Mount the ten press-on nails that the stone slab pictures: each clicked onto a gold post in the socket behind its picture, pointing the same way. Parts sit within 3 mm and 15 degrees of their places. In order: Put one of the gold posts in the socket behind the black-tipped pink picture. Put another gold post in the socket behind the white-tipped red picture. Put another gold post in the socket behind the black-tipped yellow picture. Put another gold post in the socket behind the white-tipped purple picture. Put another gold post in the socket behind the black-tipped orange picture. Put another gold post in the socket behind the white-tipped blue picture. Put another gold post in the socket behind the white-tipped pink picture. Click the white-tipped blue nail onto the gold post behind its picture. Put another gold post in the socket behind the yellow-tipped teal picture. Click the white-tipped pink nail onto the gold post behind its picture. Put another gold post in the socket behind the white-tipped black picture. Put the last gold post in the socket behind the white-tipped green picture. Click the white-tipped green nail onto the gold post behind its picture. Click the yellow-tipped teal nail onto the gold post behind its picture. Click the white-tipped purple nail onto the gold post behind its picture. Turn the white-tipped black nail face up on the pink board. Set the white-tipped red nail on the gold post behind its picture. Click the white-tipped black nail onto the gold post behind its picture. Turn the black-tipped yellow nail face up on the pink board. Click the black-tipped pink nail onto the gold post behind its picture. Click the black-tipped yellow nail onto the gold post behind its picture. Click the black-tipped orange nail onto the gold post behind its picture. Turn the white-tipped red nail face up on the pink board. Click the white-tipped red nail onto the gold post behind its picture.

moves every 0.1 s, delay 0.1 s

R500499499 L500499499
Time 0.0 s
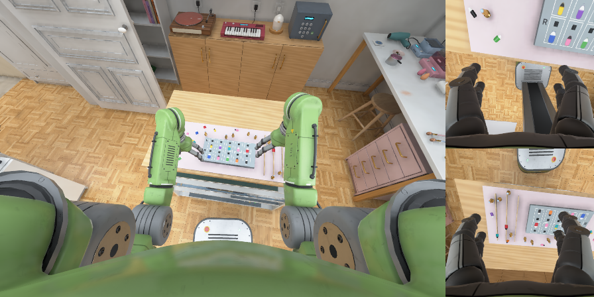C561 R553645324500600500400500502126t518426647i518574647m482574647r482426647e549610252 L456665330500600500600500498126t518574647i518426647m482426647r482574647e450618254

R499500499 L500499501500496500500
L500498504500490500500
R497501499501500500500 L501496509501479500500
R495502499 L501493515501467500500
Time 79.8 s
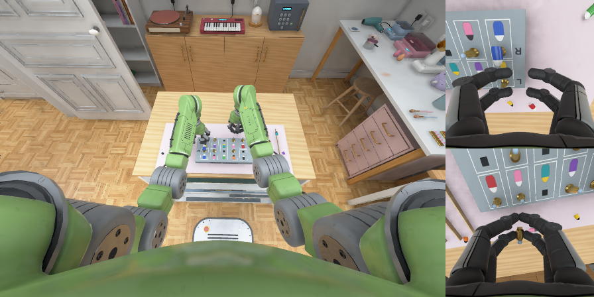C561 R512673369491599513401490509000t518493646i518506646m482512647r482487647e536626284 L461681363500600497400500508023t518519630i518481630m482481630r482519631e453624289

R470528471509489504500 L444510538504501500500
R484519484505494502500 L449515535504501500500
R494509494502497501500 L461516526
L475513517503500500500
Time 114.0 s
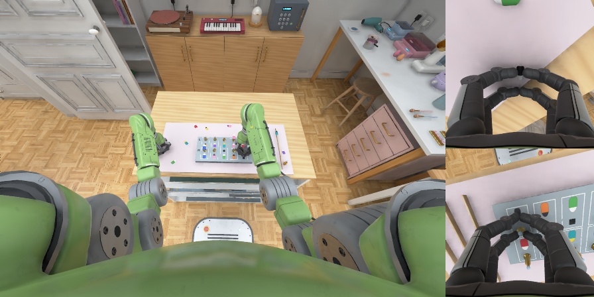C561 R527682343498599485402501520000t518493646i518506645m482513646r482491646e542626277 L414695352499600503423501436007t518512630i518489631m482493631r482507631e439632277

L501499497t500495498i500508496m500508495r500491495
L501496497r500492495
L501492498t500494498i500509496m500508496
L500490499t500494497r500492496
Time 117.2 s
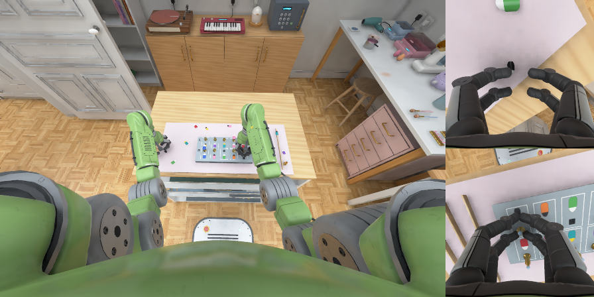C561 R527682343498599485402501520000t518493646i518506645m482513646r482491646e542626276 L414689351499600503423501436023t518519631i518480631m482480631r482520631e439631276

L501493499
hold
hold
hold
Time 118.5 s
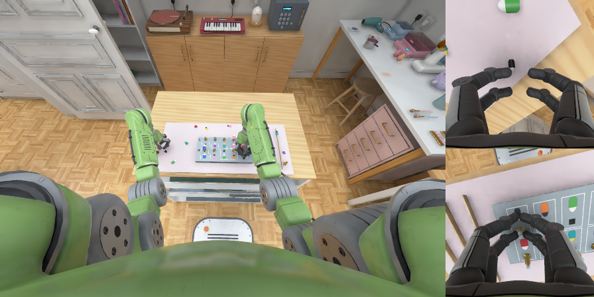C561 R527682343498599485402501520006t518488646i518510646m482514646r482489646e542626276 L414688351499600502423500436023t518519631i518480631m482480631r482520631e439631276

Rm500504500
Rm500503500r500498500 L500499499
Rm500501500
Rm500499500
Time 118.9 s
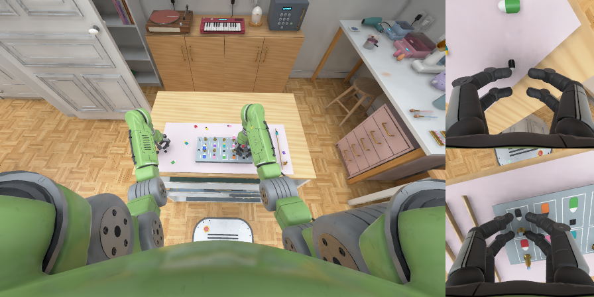C561 R527682343498599485402501520019t518482647i518517647m482518647r482482647e542626276 L414687351499600502423500436023t518519631i518480631m482480631r482520631e439631276

Rm500499500
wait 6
R500500497505495500500
R500500495510491500500
R500500493513488499500
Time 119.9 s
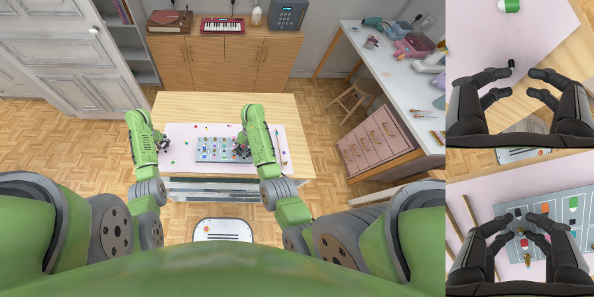C561 R527683342498599489401500515019t518482647i518518647m482518647r482482647e542628272 L414688351499600502423500436023t518519631i518480631m482480631r482520631e439630276

R500499493513488499500
R500499495508492499500
Rt500503500i500496500m500497500r500503500
R501500500t500506500i500494500m500495500r500505500
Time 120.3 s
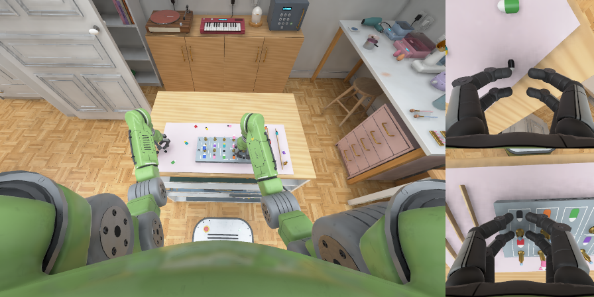C561 R527682341500600503400500502019t518482647i518518647m482518647r482483647e543631265 L414687351499600503423501436023t518519631i518480631m482480631r482520631e439631277

Rm500495500r500505500
Rt500506500i500494500m500495500r500505500
Rt500506500i500494500m500495500r500505500
Rt500506500i500494500m500499500r500501500
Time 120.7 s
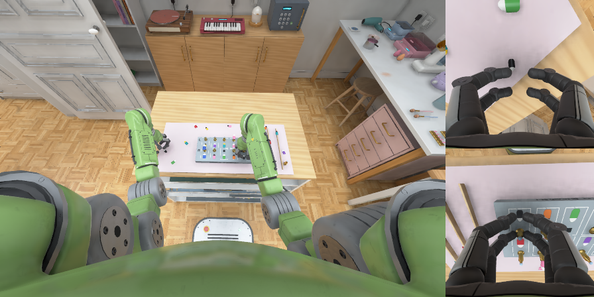C561 R527683341500600503400500502007t518489647i518512647m482513647r482487647e543631264 L414688351499600502423500436023t518519631i518480631m482480631r482520631e439630276

Rt500505499i500494499
Rt500502498i500495497m500493497r500507497
Rt500505497i500491495m500488495r500512495
Rt500501499i500497498m500493498r500507498
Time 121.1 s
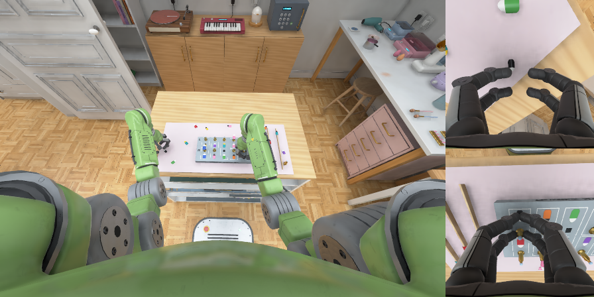C561 R527683341500600503400500502000t518493646i518506646m482512647r482488647e543631265 L414688351499600502423500436023t518519631i518480631m482480631r482520631e439631276

Rm500494498r500506498
hold
Rt500502499
R500499500
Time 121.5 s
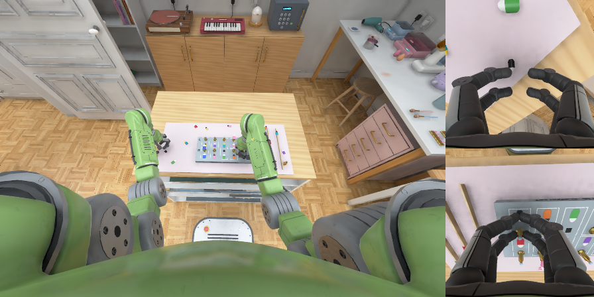C561 R527683341500600503400500502000t518493646i518506646m482512647r482488647e543631265 L414687351499600502423500436023t518519631i518480631m482480631r482520631e439631276

R500499501
R500499502
R501499502
R501500501
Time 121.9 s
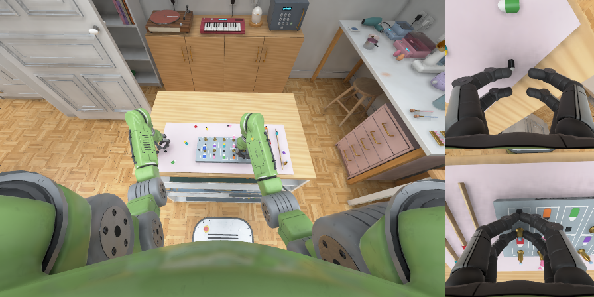C561 R527682342500600503400500502000t518493646i518506646m482512647r482488647e543631266 L414688351499600502423500436023t518519631i518480631m482480631r482520631e439631276

R501501500
R501502499
hold
R500501499
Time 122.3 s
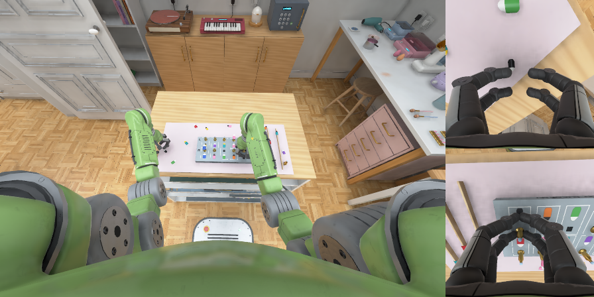C561 R527683342500600503400500502000t518493646i518506646m482512647r482488647e543631266 L414688351499600502423500436023t518519631i518480631m482480631r482520631e439631276

hold
hold
hold
R501501499 L502488498500502500500
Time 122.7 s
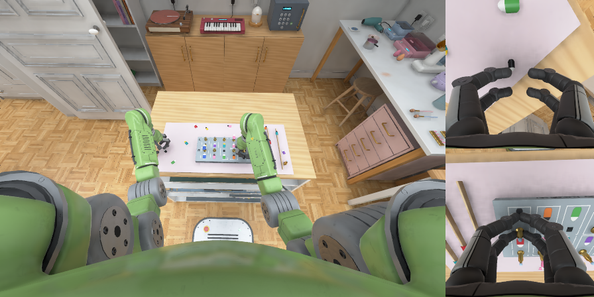C561 R527683342500600503400500502000t518493646i518506646m482512647r482488647e543631266 L414688351499600502423500436023t518519631i518480631m482480631r482520631e439631276

R501502499 L503479497500504500500
R501502499t500499499i500500499m500496498r500503498 L505480497500508500500
R501502499t500493500i500506500m500502499r500498499 L507490495500512500500
Rt500490501i500510501m500505500r500495500 L509494493500517500500
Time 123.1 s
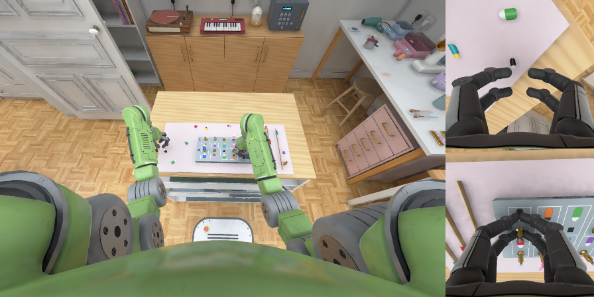C561 R527684343500600503400500502000t518491646i518507646m482513647r482487646e543632266 L416681350499600503417501445023t518519631i518480631m482480631r482520631e440629275

Ri500510501m500505500r500495500 L511493491499522500500
R500499499m500504500r500496500 L514492490499526500500
R500496499t500498500r500498500 L516491489500529500500
R500487499 L517491488500531500500
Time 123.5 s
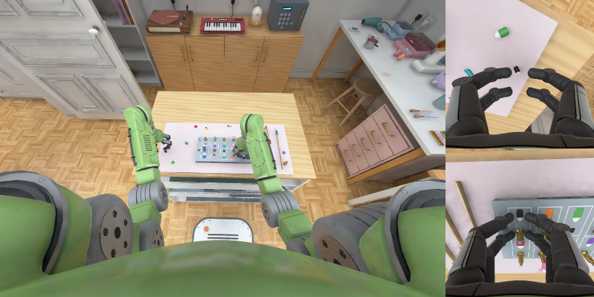C561 R527684342500600503400500502017t518483647i518517647m482517646r482483646e543632266 L420679347500600502404500472023t518519631i518480631m482480631r482520631e441629273

R501477498 L517491488500532500500
R503475498 L517491488500532500500
R508480497500498500500t500499500i500501500r500499500 L516491488500532500500
R522489494500494500500 L516491488499532500500
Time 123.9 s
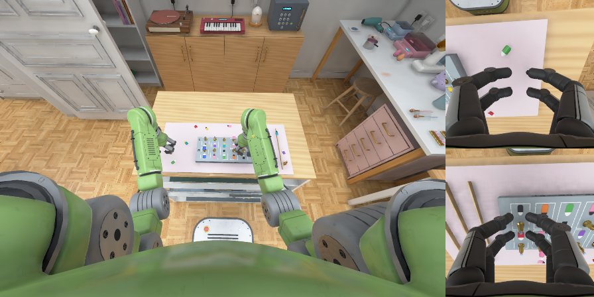C561 R528675342500600503400500501019t518482647i518517647m482518646r482483646e543629266 L427675342501600503402500522023t518519631i518480631m482480631r482520631e444627266

R539495489499489500500 L516491489499531500500
R555499484499484499500 L515492490500528500500
R565500481499481499500 L513493491500524500500
R569500480499480499500 L511494492500519500500
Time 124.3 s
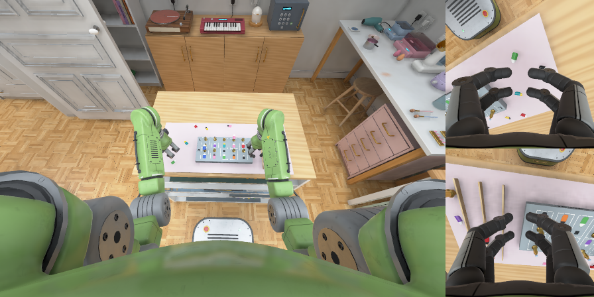C561 R544674337500600503401500484021t518482647i518518647m482518646r482482646e547628262 L433672338501600502417500555023t518519631i518480631m482480631r482520631e446626263

R569500481499480499500 L508495494500515500500
R567501481499480499500 L505497496500511500500
R562504482498481499500 L503498497500507500500
R548507486499486499500
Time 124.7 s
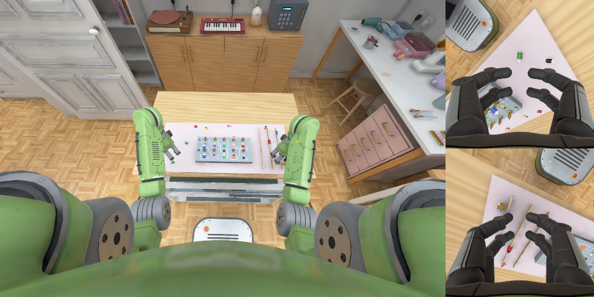C561 R575675329499600501411499455021t518482647i518518647m482518646r482482647e553626256 L436670336501600502430500571023t518519631i518480631m482480631r482520631e447624261

R532511491499491499500
R515508495500495498500 L500500499
R505503498
hold
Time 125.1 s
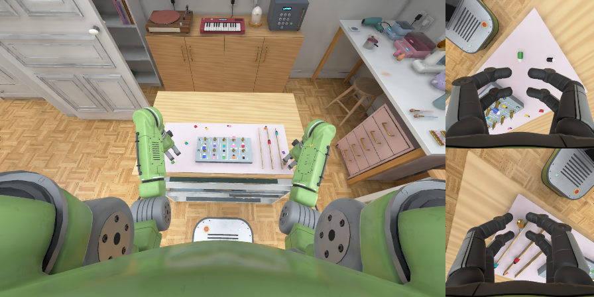C561 R583678327500600500415500447021t518482647i518518647m482518646r482482647e554627256 L436670336501600502430500572023t518519631i518480631m482480631r482520631e447624261

hold
hold
hold
hold
R498513500
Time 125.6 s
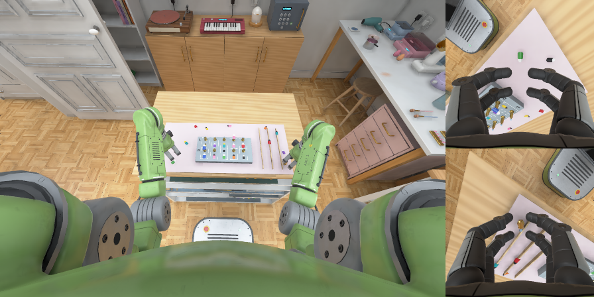C561 R583678327500600500415500447021t518482647i518518647m482518646r482482647e554627256 L436670336502600502430500571023t518519631i518480631m482480631r482520631e447624261

R497525500500501500500
R497525500
R499515500t500503500i500497500m500498500r500503500
R500507499t500505500i500495500m500495500r500505500
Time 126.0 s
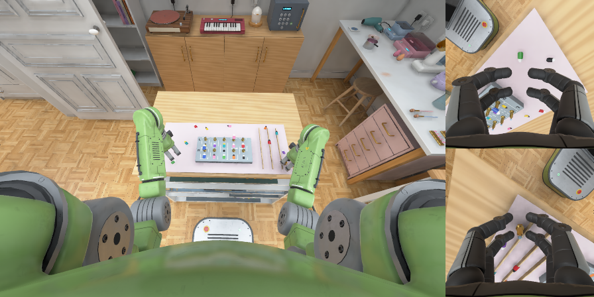C561 R582686327500600500415500448021t518482647i518518647m482518646r482482647e554630256 L436670336502600502430500571023t518519631i518480631m482480631r482520631e447624261

R500502499t500505500i500495500
Rt500505500i500495500m500496500r500505500
Rt500505500i500495500m500495500r500505500
Rt500505500i500495500r500505500
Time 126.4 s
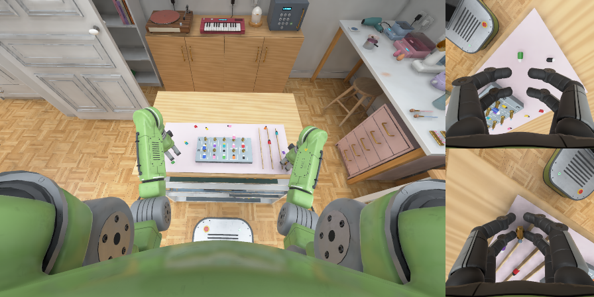C561 R583687327500600500415500448009t518488647i518513647m482513646r482487647e554630256 L436670336502600502430500571023t518519631i518480631m482480631r482520631e447624261

Rt500505500i500495500m500501500r500500499
Rt500505500i500495500m500501500r500500499
Rt500501499i500499499m500498499r500503499
Rt500502498i500495497m500492497r500508497
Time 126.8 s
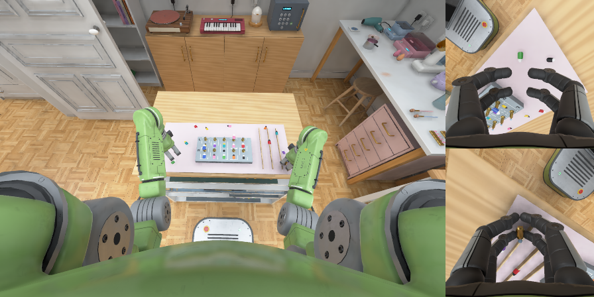C561 R583687327500600500415500448000t518493647i518508647m482513647r482487647e554630256 L436670336502600502430500571023t518519631i518480631m482480631r482520631e447624261

Rt500506497i500490495m500487496r500513496
Rt500508496i500488494m500485494r500515494
R500499499t500501499i500497499m500494498r500506498
R500495499m500495498
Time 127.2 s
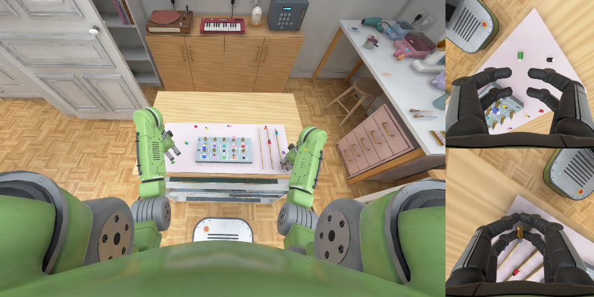C561 R582687327500600500415500448000t518494645i518506645m482511646r482489646e554630256 L436670336502600502430500571023t518519631i518480631m482480631r482520631e447624261

R500490499i500498499
R500484499
R500482499t500502500
R500487499
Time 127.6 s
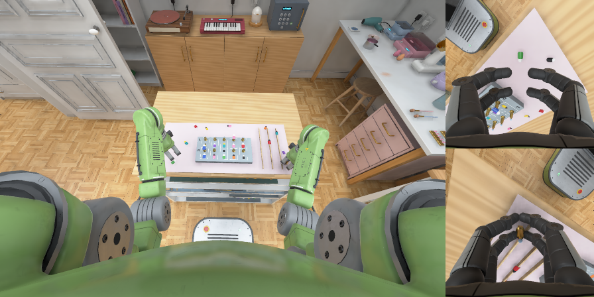C561 R582683327500600500415501448000t518493645i518506645m482512647r482489647e554628256 L436670336502600502430500571023t518519631i518480631m482480631r482520631e447624261

hold
Rt500502499i500497499
hold
R498498500
R492488500500502500500 L500501499
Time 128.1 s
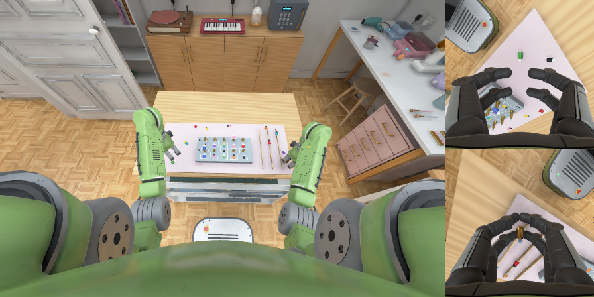C561 R583681327500600500415500448000t518493646i518507646m482512647r482489647e554628256 L436670336502600502430500571023t518519631i518480631m482480631r482520631e447624261

R483477502501503499500e496490498 L500502499e500502500
R466474505503506498500e497493499 L500505499e500500499
R451479508504508498500e490498494 L499508499
R439489510505510498500e489502495 L499513499
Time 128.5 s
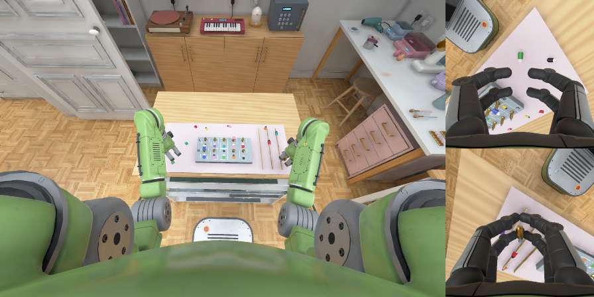C561 R575675329502600502412503452000t518493646i518507646m482512647r482489647e552626255 L436672336501600502430500572023t518519631i518480631m482480631r482520631e447625260

R435495512505511498500e490505498 L499515499e500504500
R432499512505512498500e494504501 L500518499e500507498
R432499512506512498500 L500520499
R432500512506512498500 L500520499
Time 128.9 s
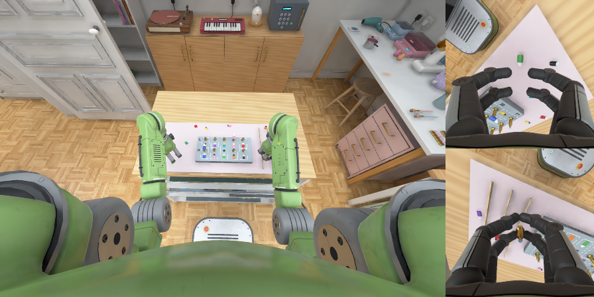C561 R547670334508599509406510468000t518493646i518507646m482512647r482489647e547626254 L436678336502600502430500572023t518519631i518480631m482480631r482520631e447627260

R432499513507512499500 L500517500
R432500512507512499500 L500514499
R433502511506512500500 L501511499
R440514510506510500500 L500506499
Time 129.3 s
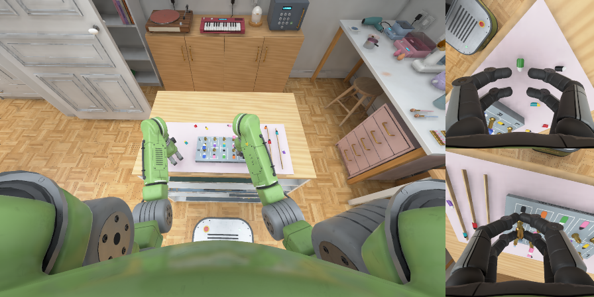C561 R519670339513598516402515486000t518493646i518507646m482512647r482489647e539628262 L436685336501600502430500572023t518519631i518480631m482480631r482520631e447629259

R451525509505508500500 L500504499
R468526506503505500500
R483518503502503501500
R495509501
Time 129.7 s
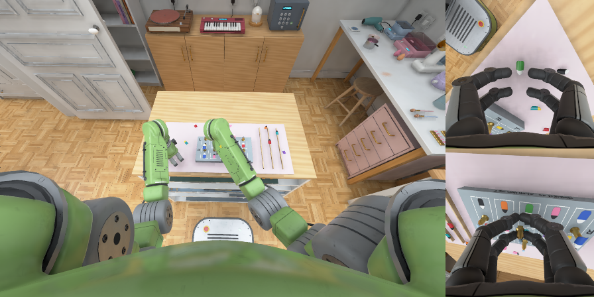C561 R502679343516597519402517497000t518493646i518507646m482512647r482489647e533630266 L436687336502600502430500571023t518519631i518480631m482480631r482520631e448629259

R500503499
hold
hold
hold
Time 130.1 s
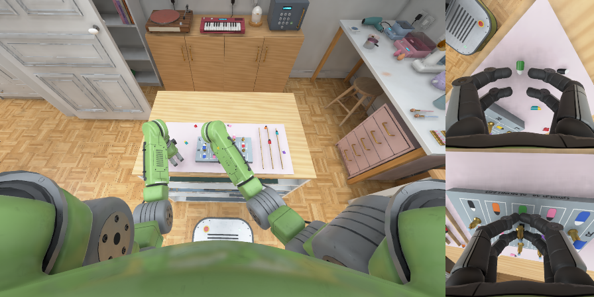C561 R501680343515597520401516497000t518493646i518507646m482512647r482489647e532630266 L436687336502600502430500571023t518519631i518480631m482480631r482520631e447629259

hold
hold
R501502500 L501511499500501500500
R500504499 L500521499
R499504498 L500521499500501500500
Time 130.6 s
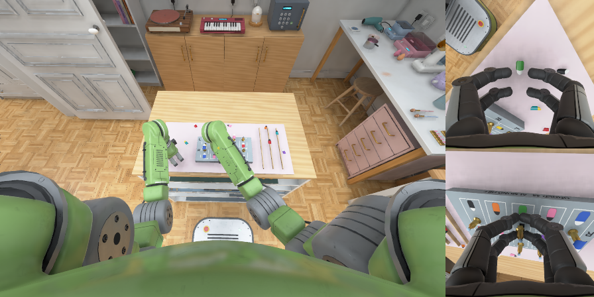C561 R501681343515597520401516497000t518493646i518507646m482512647r482489647e533631266 L436690336502600502431500572023t518519631i518480631m482480631r482520631e447631259

R498501496 L500512499
R497499495 L501505499
R498499495500500501500 L501502498t500498500i500503500m500503500r500497500
R500500498495499504500 Lt500496501i500504501m500505500r500495500
